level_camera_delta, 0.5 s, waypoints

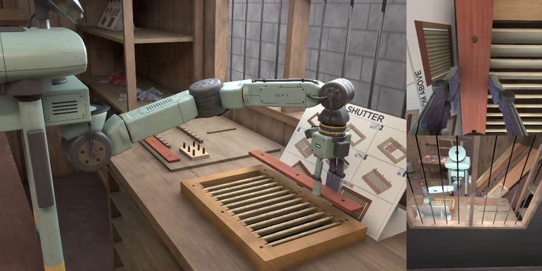R 320 449 921, -1 100 0, -89 -1 -46, 43. Base. Camera 541, 0 32 95, 100 -1 0

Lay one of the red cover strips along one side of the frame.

R510519482500500499490 B500500500
